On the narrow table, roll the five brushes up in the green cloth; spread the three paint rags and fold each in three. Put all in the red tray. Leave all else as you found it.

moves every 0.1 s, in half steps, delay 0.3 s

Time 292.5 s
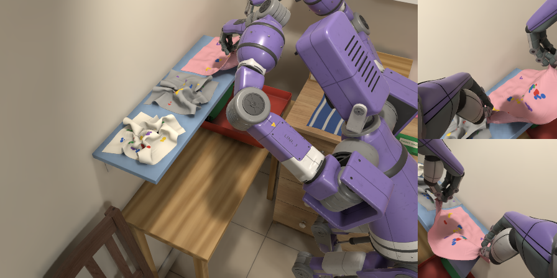C547 R532679554480598503403480515000t517545622i521558626m503553624r487551622e619689553 L511679517483598512580520444000t514452621i520445625m504448624r488450622e517666430

R535474495501506513500
R520484497501504509500 L500498500500500500500
hold
hold
hold
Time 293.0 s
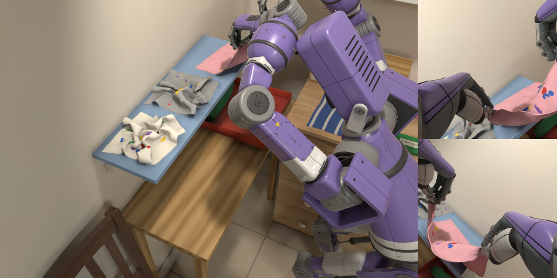C547 R542670552465593508409464521000t517545622i521558626m503553624r487551622e629690554 L517673514474595518578532445000t514452621i520445625m504448624r488450622e519662427

hold
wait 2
Le493518511
Le489536523
Le489542528
Le491540527
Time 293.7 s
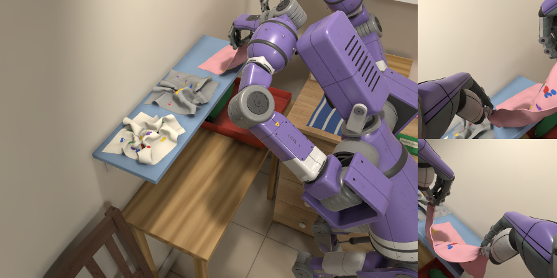C547 R543670552464593508410463521000t517545622i521558626m503554624r487551622e630690554 L517673514474595518578532445000t514452621i520445625m504448624r488450622e519662427

hold
L500502500
hold
hold
hold
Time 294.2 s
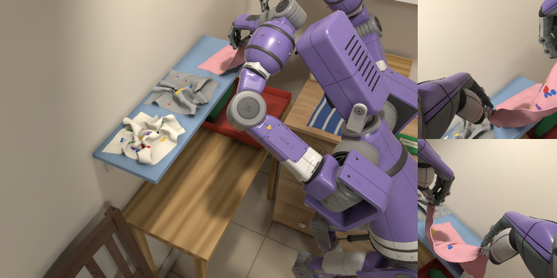C547 R543670552464593508410463521000t517545622i521558626m503554624r487551622e630690554 L517673514474595518578532445000t514452621i520445625m504448624r488450622e516670433

B496500500
B484499500
B473499500
Rm501496498 L511494495501500502500 B471499500
R507496496501500502500 B480499500
